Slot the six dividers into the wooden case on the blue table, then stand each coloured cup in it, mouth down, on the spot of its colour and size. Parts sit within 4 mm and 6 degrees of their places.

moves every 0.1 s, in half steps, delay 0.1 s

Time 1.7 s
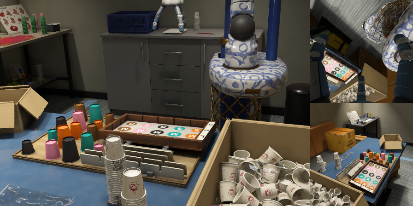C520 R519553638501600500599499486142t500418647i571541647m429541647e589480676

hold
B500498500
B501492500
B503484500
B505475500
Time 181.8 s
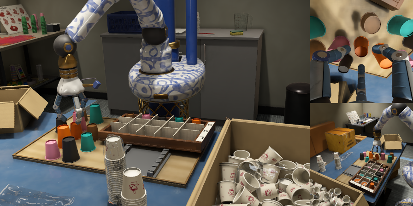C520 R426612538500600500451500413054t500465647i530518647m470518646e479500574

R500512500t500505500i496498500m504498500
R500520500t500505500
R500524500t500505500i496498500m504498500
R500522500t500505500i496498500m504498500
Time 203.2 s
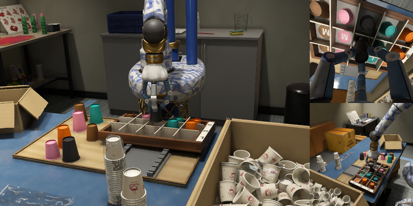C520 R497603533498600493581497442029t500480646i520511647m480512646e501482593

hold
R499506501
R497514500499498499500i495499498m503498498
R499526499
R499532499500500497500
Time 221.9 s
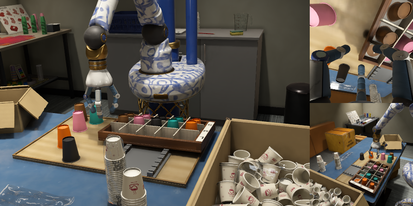C520 R448606534500600496586498448057t500464646i532518646m469518647e477488588

R401500456504530499500
R409504459503526500500
R422506466503522500500
R446510477501514501500
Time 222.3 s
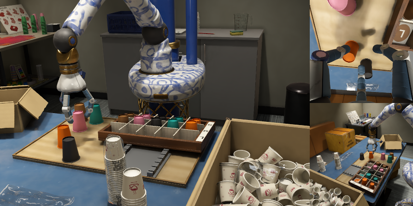C520 R428606525501600499572499431057t500464646i532518646m469518647e468498579

R471512486
R489508494
hold
hold
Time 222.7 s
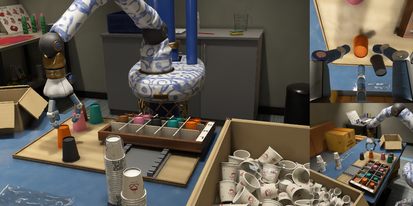C520 R420608521501600500568500427057t500464646i532518646m469518647e464505575

R500498500
R500500500t500502500i498499500m502499500
R500506500t500504500i496498500m504497500
R500512500t500504500
R499520501t500504500i496498500m504497500
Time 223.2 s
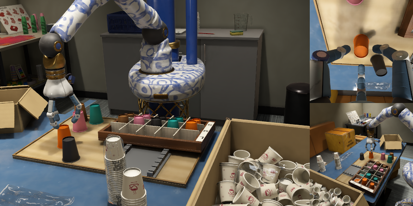C520 R420608521500600500568500427054t500466646i530518646m470517647e464505575

R497526500t500504500i496498500m504498500
R500524500t500504500i496498500m504498500
R501518499t500504500i496498500m504498500
Rt500504500i496498500m504498500
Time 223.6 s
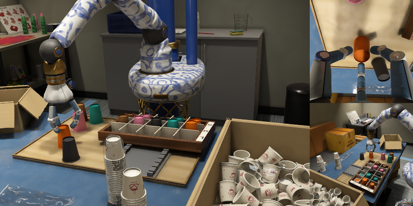C520 R420613521500600500568500427043t500471646i526515646m475514647e463507574

R500502500t500504500i496498500m504498500
Rt500504500i496497500m504498500
Rt500501500i499499499m502499499
R500498500t500502499i496497498m505497498
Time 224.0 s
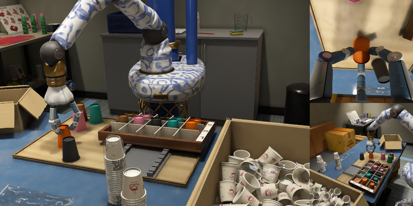C520 R420614521500600500568500427036t500474647i523514647m478513647e463507574

R500490500
R503476500
R510452499m503498499
R523434498i497499499
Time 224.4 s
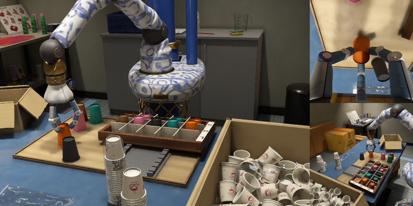C520 R420612521500600500568500427035t500474646i522513646m478512646e463506574

R551434493
R578446490499500499500
R597464486497500500500
R604478485
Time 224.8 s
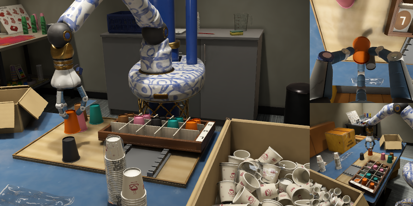C520 R430599520500600499568499427035t500474646i522513646m478512647e471498578

R608490484499500499500
R608494484497500500500e556480505
R607496485
R608496484497500500500
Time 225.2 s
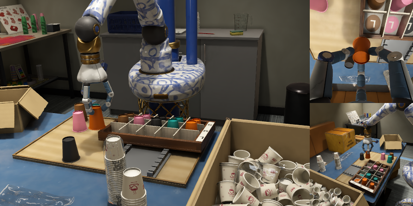C520 R455596516499600497568498427035t500474646i522513646m478512647e485491581

R607496485
R607496485
R607496485497500500500
R607498485i498497499m504499499
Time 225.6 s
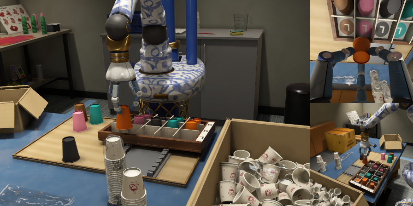C520 R474596514499600496568498427035t500474646i522513646m478512646e493489582

R608496486497500500500
R607496485m503499499
R607496485497500500500i497498499
R605500486i497499499
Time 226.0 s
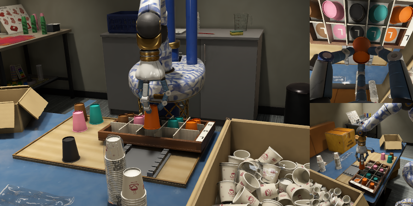C520 R500595510498600494568497427034t500474646i523512646m479512646e504489582

R595504487
R581506487499500499500
R555510492
R533512497
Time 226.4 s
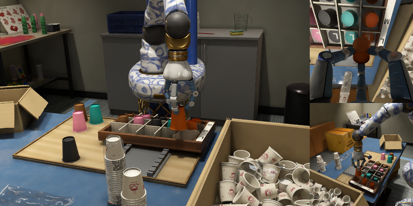C520 R517596508498600493568496426034t500474646i522513646m479512646e510491581

R513508499
hold
Rm502498499
hold
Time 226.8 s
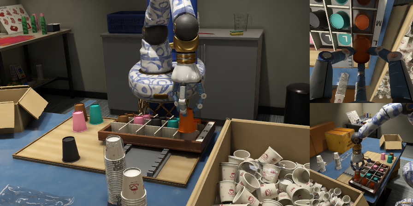C520 R521597507499600493568496427034t500474646i522513646m479512646e512492580

R500500500t500503499
R500506500
R499512499500498503500
R499514499t500502499
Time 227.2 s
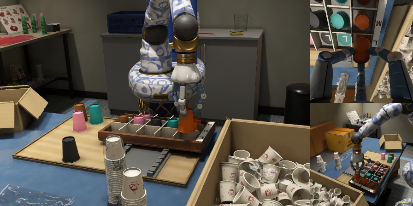C520 R521598507499600493568496427034t500475646i522513646m479511646e512492580

R499514499
hold
hold
R500500500
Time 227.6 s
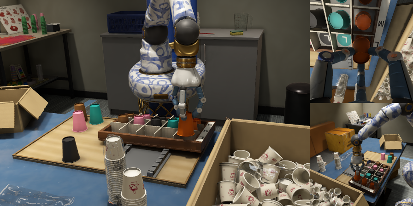C520 R521600507498600493568496427034t500475646i522513646m479511646e513493578

hold
R500502500
R500506500499502499500
R500514500496502498500
R500526500
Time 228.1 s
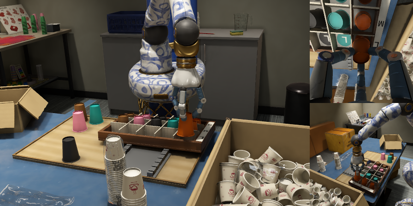C520 R521601507498600492568496427034t500475646i522513646m479511646e513494578

R501532499m503500499
R500530497i497498499
R500522497
R500512500e507506496
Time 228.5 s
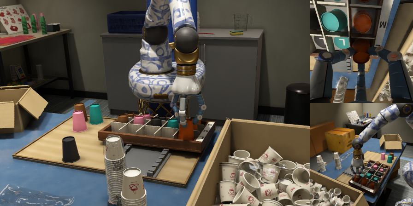C520 R521607506498600491568495427033t500475646i522513646m479512646e513496576

Re507502499
Rm502499499
hold
Rt500501500i498499500
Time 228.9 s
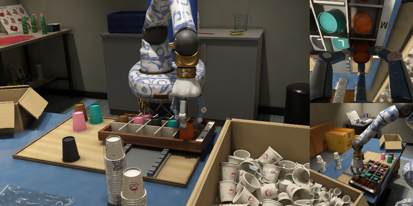C520 R521609506498600491568495427033t500475646i522513646m479512646e514496576

Ri499500500m501500500
Rt500499500i501500500m499500500
Ri501501500m499501500
Rt500498500i502501500m498501500
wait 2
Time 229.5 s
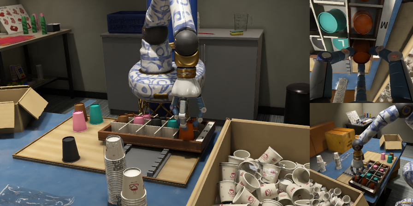C520 R521609506498600491568495427037t500474646i523514646m478513646e514496576

Rm498501500
Rt500499500
Ri501501500m498501500
Rt500498500
R500498500t500496500i503502500m497502500
R500488500t500492500i507504500m493504500
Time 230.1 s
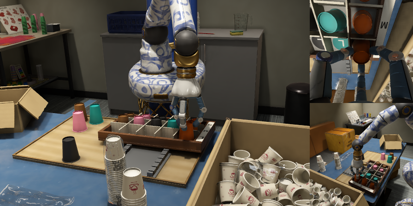C520 R521609506498600491568495427041t500472646i525514646m476514646e514496576

R496474504
R475468520
R452468540t500498501
R429478556501500499500
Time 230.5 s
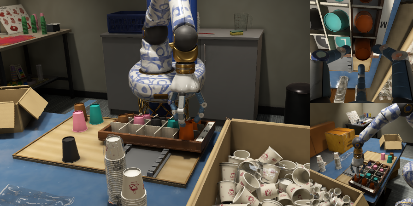C520 R519604508498600491568495427055t500465646i531518646m469518646e513493578

R414492567504500499500
R409500569
R409502569506500500500
R410504571
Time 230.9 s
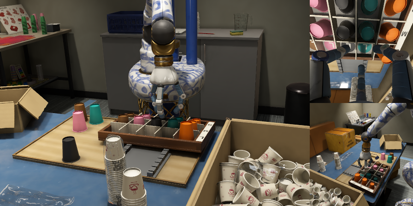C520 R502602521499600492568495427057t500464647i531518646m469518646e504486587

R409506569
R407504571506500500500
R407504571
R409504569506500500500
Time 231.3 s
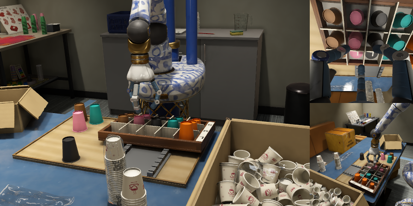C520 R483603536499600494568496427057t500464647i531518646m469518646e495481594

R409504569
R407504571504500499500
R409504569
R407506571504500502500e473500515
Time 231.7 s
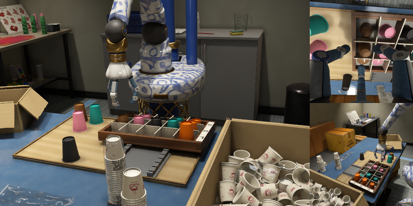C520 R464604550501600497568497427057t500464647i531518646m469518646e487479599

R412508569504500502500
R417510564504500502500
R426512556
R449514539503500500500
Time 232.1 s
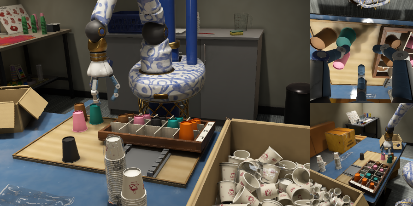C520 R446605565501600499568498427057t500464647i531518646m469518646e480479602

R471514522
R488510508
hold
hold
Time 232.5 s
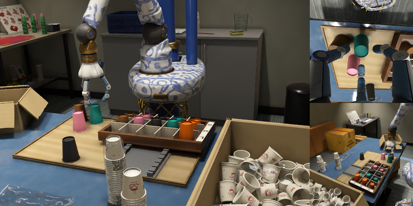C520 R438608570501600500568499427057t500464647i531518646m469518646e475481602

hold
R500506500t500503500i498499500m502499500
R500512500t500506500i496498500m504498500
R500520500
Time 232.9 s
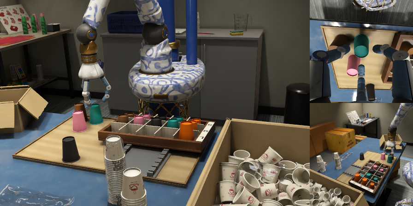C520 R438609570501600500568499427056t500464647i531518646m469518646e475481602

R500526500501500501500t500506500i496498500m504498500
R500524500t500506500i496497500m504498500
R501516499t500506500m504498500
R500508500t500506500i496498500m504498500
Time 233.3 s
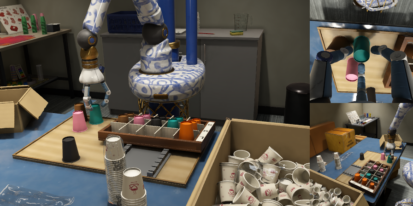C520 R438613570500600500568500427044t500472647i527516646m473516646e473483598

Rt500506500i496498500m504498500
Rt500506500i496498500m504498500
Rt500502499i499499500m501499500
R500498500t500503498i496497498m504497498
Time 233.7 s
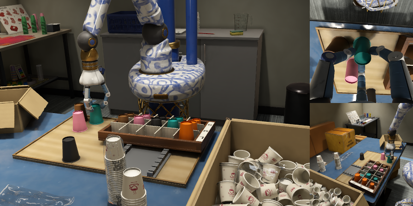C520 R438614570500600500568500427035t500478647i524514647m477514647e473484598

R500488500
R501474499
R504450496i497498499m503498499
R514430489
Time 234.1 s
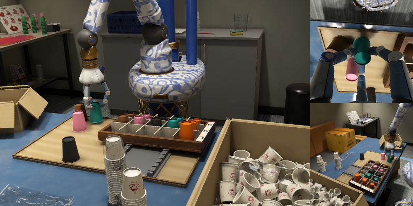C520 R438612570500600500568500427035t500478647i523513646m477513646e474483599

R535422473497500500500
R554428455
R568450441
R577470433497500500500
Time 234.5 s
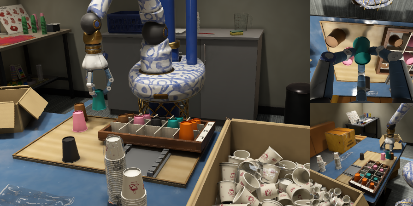C520 R445597565500600499568499427034t500478646i523513646m477513646e483477608

R583486428
R586494428497500500500
R586498428496500498500
R584498429
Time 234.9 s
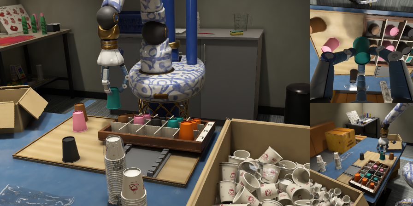C520 R462593550499600498568499427034t500478646i523513646m477513646e489476606

R584496429496500498500
R586496428
R584496429496500501500
R584498429496500501500
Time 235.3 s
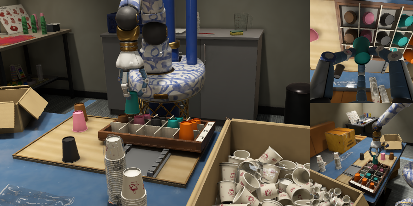C520 R479592536499600496568498427034t500478646i523513646m477513646e494479600

R584500429496500498500
R581504429496500498500
R573512437
R564520448497500500500
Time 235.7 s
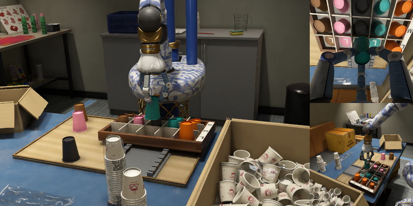C520 R497592521498600494568497426034t500478646i523513646m477513646e500483591

R542524466
R519524482
R504514496i496499499m503499499
hold
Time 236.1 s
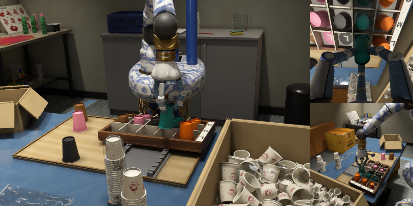C520 R506597513498600493568496427034t500478646i523513646m477513646e504488583

hold
hold
R499506501496500496500
R499510501495498494500
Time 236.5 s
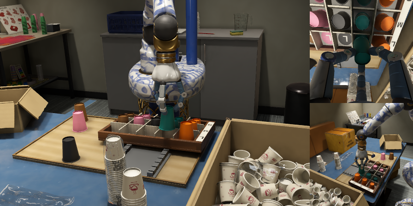C520 R506598513498600493568496427034t500478646i522514646m477514646e504488583

R497514500496498496500
R499516499
hold
hold
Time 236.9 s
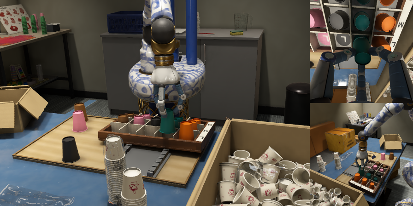C520 R506600513501600490568492427034t500478646i522514646m477514646e502488583

hold
R500508500
R500518500500500503500
R499528499
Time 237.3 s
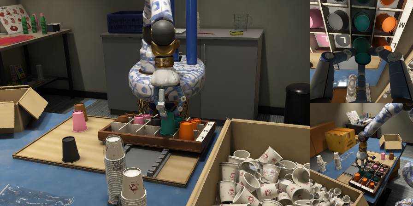C520 R506602513501599490568492427034t500478646i522514646m477514646e502489582

R499532499e510514482
R499530499
R500522500
R500512500t500502500i498497499m503497499
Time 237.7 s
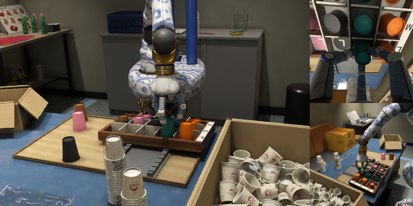C520 R506608512500600490568493427034t500478646i522514646m477514646e504491579

hold
R500500500
hold
Rt500502499i498499499m502499499
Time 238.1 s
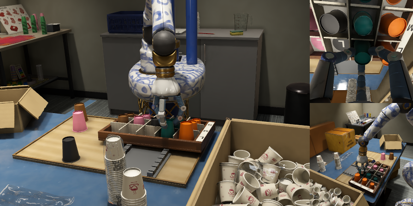C520 R506609512500600490568493427034t500478647i522513646m477513646e504492578

Rt500501500i499500500m501500500
Rt500499500i500501500m500501500
Ri501501500m499501500
Rt500498500i502501500m498501500
Rt500497500i502501500m498501500
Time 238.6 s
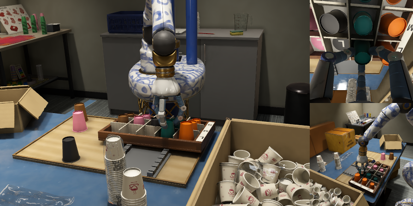C520 R506609512500600490568493427036t500477647i523514646m477514646e504492578

Rt500497500i503501500m497501500
Rt500495500i501501500m499500500
Ri500499500
Ri499500500
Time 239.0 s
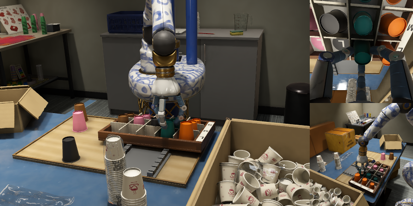C520 R506609512500600490568493427042t500473647i526515646m474515646e504492578

hold
hold
R500486500t500495499i505503500m496502500
R496474501t500493499i506503500m494503500
R476460498i506503500
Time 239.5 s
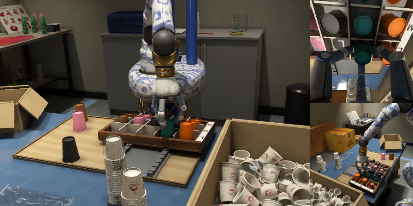C520 R506607512500600490568493427047t500468647i527516646m473516646e504491580

R449454493503500500500t500497500
R418466486
R399486483504502499500
R389502478506502500500
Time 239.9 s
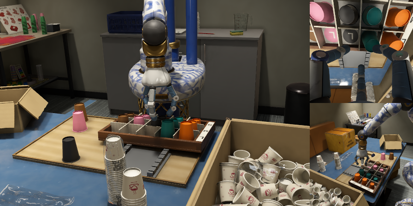C520 R496600511500600491568493427056t500464646i531518647m469518646e499489581

R388506477
R388510477504500502500
R387510479504500502500
R389510478504500499500
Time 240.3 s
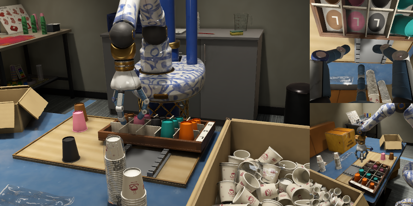C520 R473601506500600495568496427057t500464646i531518647m468518646e488495576

R388510477503500500500
R388510477504500502500
R389512478504500502500
R399516480
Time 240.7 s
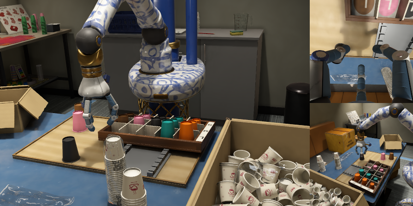C520 R447603501501600499568499427057t500464646i531518647m468518646e473508568

R413518483501500501500
R441516490
R466516493
R486510497
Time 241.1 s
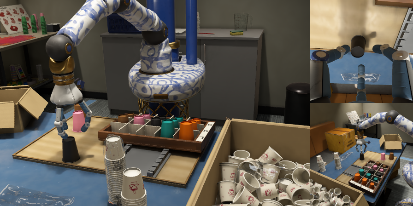C520 R432607498501600500568500427057t500464646i531518647m468518646e466517565

hold
hold
hold
hold
